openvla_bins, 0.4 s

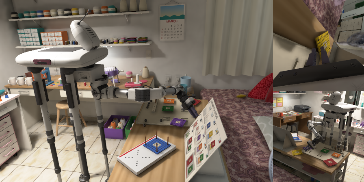R 415 172 1430, 48 81 -35, 35 -54 -77, 16. Base. Camera 723, -5 -94 -34

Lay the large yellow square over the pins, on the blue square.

130 134 126 128 128 129 37 128 128 128
